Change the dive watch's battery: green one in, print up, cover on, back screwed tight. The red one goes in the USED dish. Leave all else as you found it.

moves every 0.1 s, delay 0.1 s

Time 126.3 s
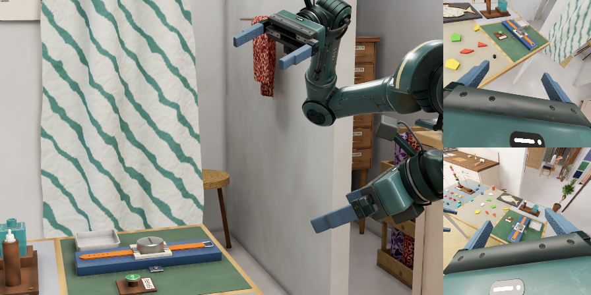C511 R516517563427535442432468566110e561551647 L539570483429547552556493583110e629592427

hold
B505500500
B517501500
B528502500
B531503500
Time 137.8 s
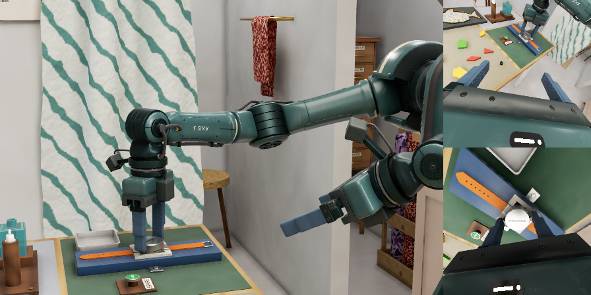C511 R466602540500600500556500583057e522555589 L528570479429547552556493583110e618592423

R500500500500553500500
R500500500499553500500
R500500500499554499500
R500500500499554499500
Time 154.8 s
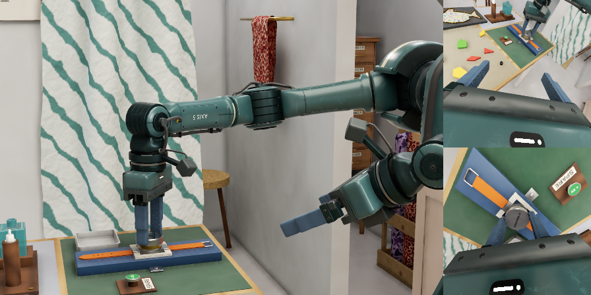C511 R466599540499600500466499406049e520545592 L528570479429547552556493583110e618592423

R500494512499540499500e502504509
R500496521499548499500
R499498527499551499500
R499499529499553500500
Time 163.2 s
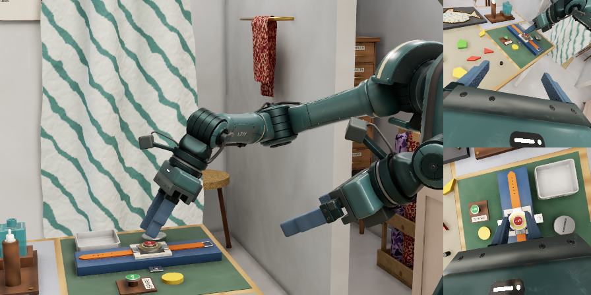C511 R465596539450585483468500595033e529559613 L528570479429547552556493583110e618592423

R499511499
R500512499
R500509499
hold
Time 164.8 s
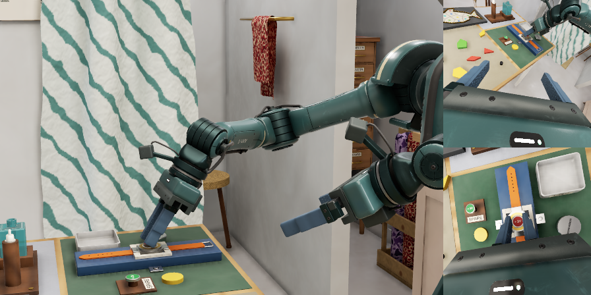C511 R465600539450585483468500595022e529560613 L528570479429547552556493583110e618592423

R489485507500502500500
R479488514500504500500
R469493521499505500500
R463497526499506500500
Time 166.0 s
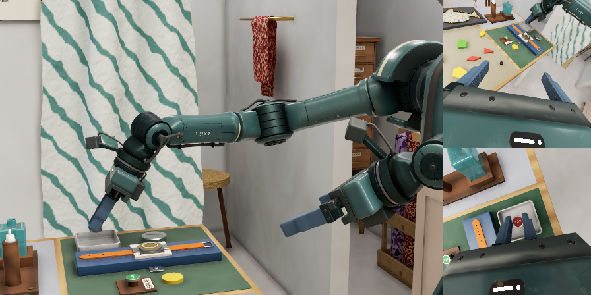C511 R437601558448585491484500599022e526557607 L528570479429547552556493583110e618592423

R500500500
hold
R500502500
R500508499
R500515499
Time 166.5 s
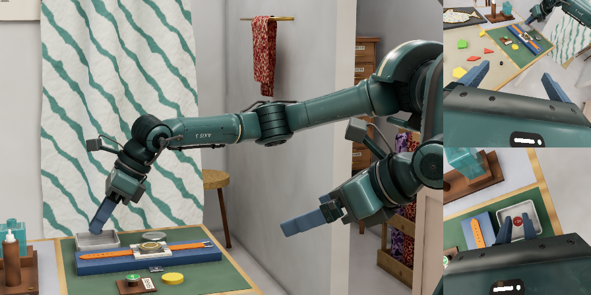C511 R437602558448585491484500599022e526557607 L528570479429547552556493583110e618592423

R500515499
R501512499500501500511
hold
hold
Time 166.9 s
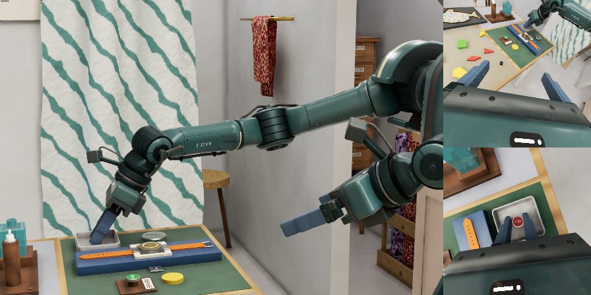C511 R437607558448585492485500599033e526559606 L528570479429547552556493583110e618592423

hold
hold
hold
R500488500
R501477498500499500500
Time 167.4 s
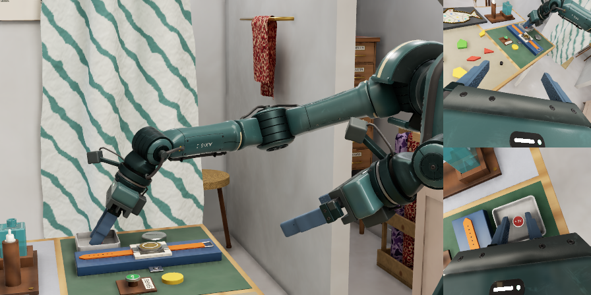C511 R437606558448585492485500599033e526558606 L528570479429547552556493583110e618592423

R506473486500497500500
R513480472500494500500
R519488459500492500500
R522496453501491500500
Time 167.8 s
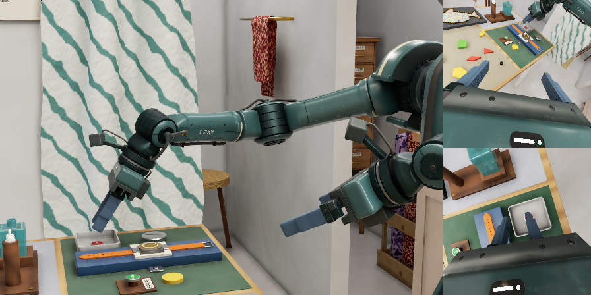C511 R442597548448585488477500597033e525556605 L528570479429547552556493583110e618592423

R523500450501490500500
R523500450500490500500
R523501450500490500500
R523501450500490499500
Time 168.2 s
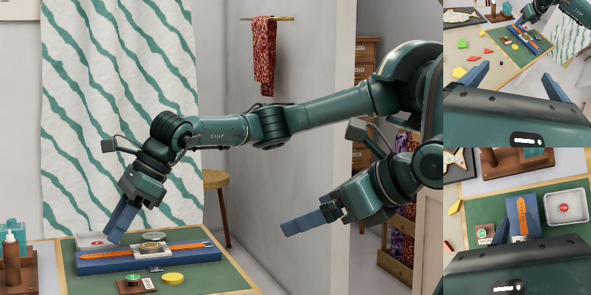C511 R451597527450585481464499593033e523557597 L528570479429547552556493583110e618592423

R522501452500490499500
R519503458500492500500
R513508472500494500500
R508511484
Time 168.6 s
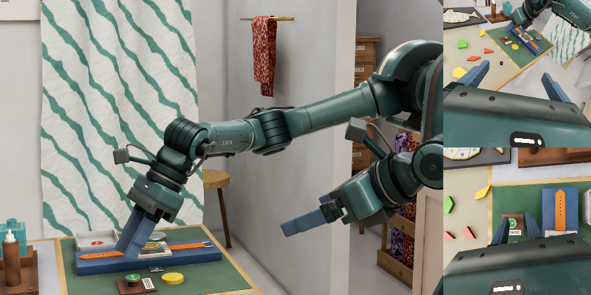C511 R460598509454585475453500588033e523558587 L528570479429547552556493583110e618592423

R503509494500499500500
hold
hold
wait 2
R500505500
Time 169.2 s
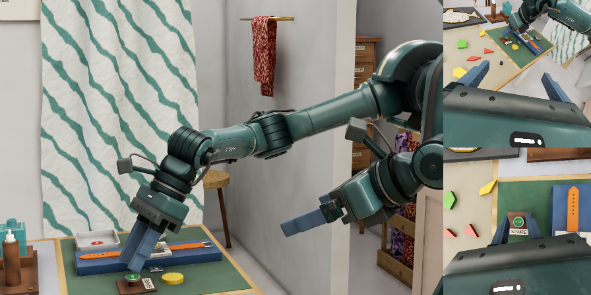C511 R460600508454585475452500588033e523559586 L528570479429547552556493583110e618592423

R501510500
R501512500
R500509500
hold
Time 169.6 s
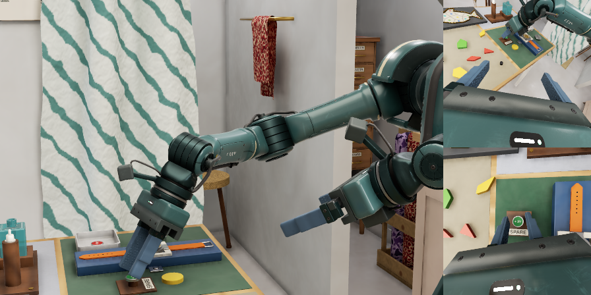C511 R461604508454585475452499588033e524561586 L528570479429547552556493583110e618592423

hold
R500500500500500500484
hold
hold
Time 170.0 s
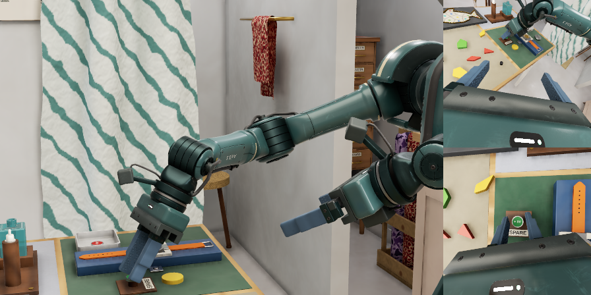C511 R461605508454585475452499588028e524561586 L528570479429547552556493583110e618592423

hold
hold
R500500500500500500492
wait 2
R501488500
R501477503
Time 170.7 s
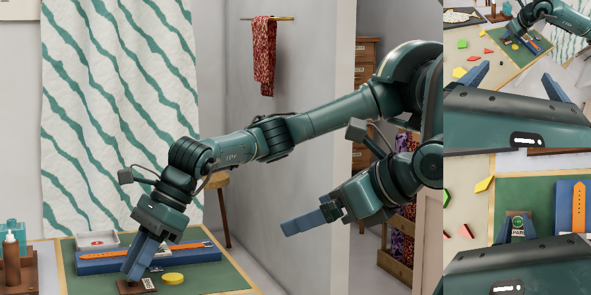C511 R461605508454585475452499588022e524561586 L528570479429547552556493583110e618592423

R502475517500503500500
R504482534500505500500
R505491546500507499500
R506498551500508499500
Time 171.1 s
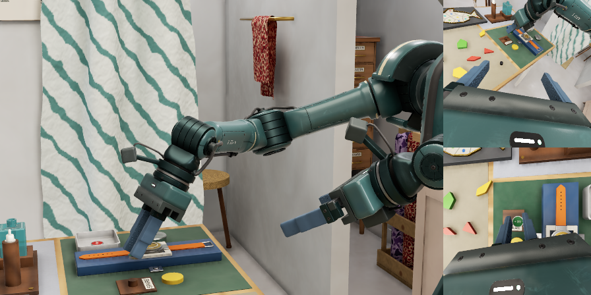C511 R462595517452585477456499590022e524558597 L528570479429547552556493583110e618592423

R506502548500508499500
R506503542500507500500
R504506529500505500500
R502509516
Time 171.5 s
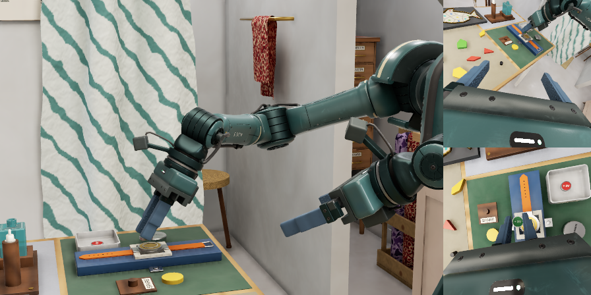C511 R464596536451585482466500594022e528559611 L528570479429547552556493583110e618592423

R500511506500501500500
R500510502
R500506500
hold
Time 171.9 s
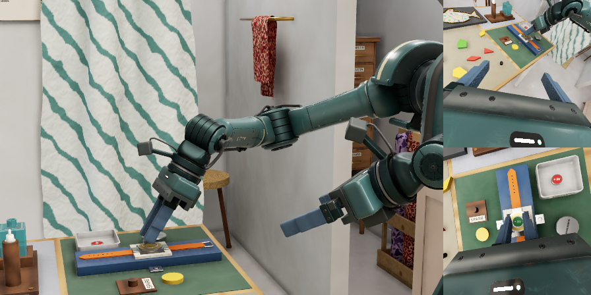C511 R464600539450585483468500595022e529561613 L528570479429547552556493583110e618592423

hold
R500500500
R500501500
R500502500
R500503500500500500511
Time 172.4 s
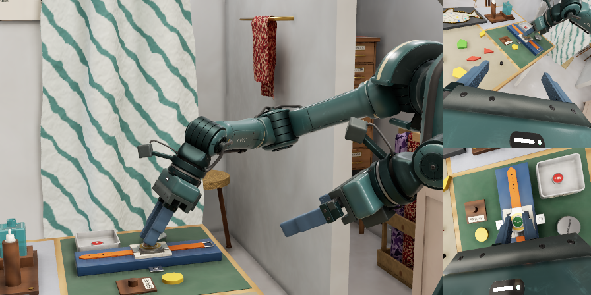C511 R464600539450585483468500595022e529561613 L528570479429547552556493583110e618592423

R500503500
hold
R500500500
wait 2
R501493499
R502487495500499499514
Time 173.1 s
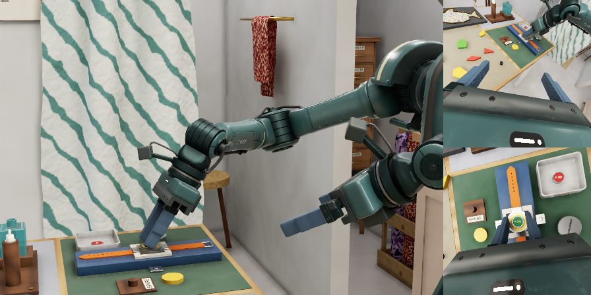C511 R465601539450585483468500595033e529561613 L528570479429547552556493583110e618592423

R507487484500496499500
R514493471501493499500
R519497461501491500500
R521499457500490499500e492499477
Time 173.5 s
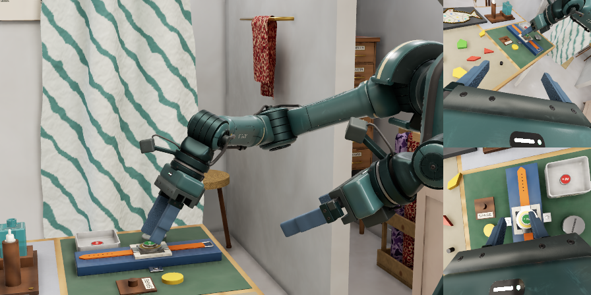C511 R469597531453586480461500592047e527560607 L528570479429547552556493583110e618592423

R519505461500491499500
R516511467500493499500
R509517481500496500500
R503518494
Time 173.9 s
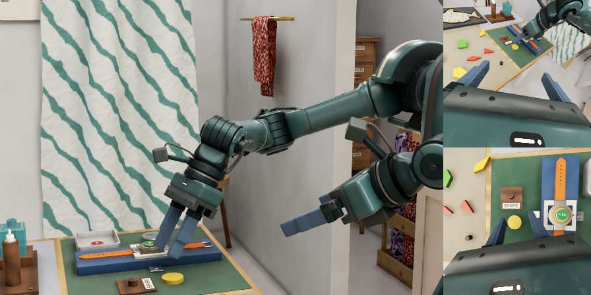C511 R476599515456586475451500587047e525562599 L528570479429547552556493583110e618592423

R500512500
hold
R500500500
hold
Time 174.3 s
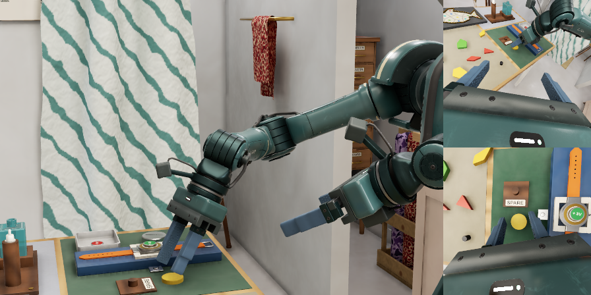C511 R476604515456586475450500587047e526563599 L528570479429547552556493583110e618592423

R500501500
R500506501
R501510501
R501511501
R501510500
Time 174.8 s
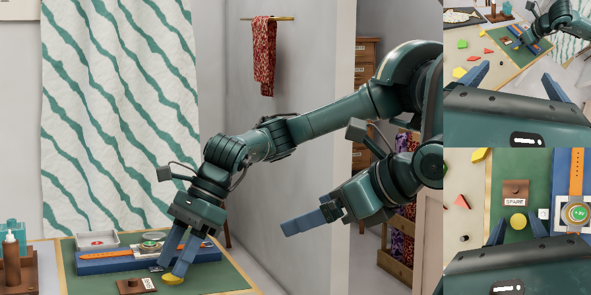C511 R477606515456586475450500587047e527564599 L528570479429547552556493583110e618592423

R500506500
hold
hold
R500500500500500500483
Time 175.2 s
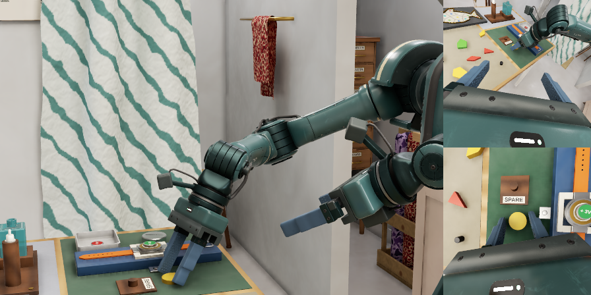C511 R477608515456586475450500587047e527565599 L528570479429547552556493583110e618592423

hold
hold
hold
hold
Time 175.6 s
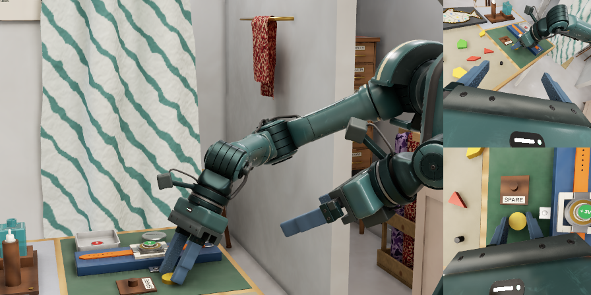C511 R477608515456586475450500587036e527565599 L528570479429547552556493583110e618592423

hold
R500488500500500500490
R499476501
R495469509500502500500
R491472519500504499500
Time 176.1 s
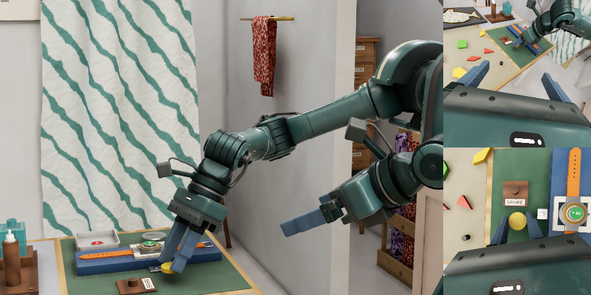C511 R476600517456586475451500587036e526562600 L528570479429547552556493583110e618592423

R485482532500507499500
R480493541500509500500
R479499543500510501500
R482503537500509500500
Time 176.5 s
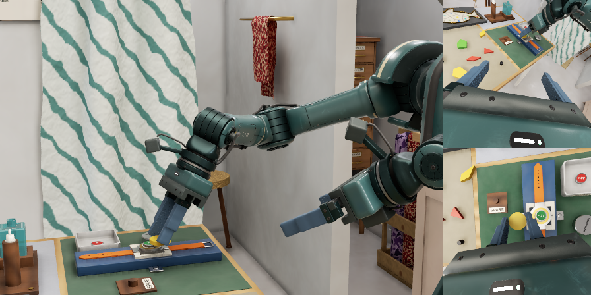C511 R468596532453586480462500592036e527559609 L528570480429547552556493583110e618592423

R488507525500506500500
R493510514501503500500
R497511506
R499509502500501500500
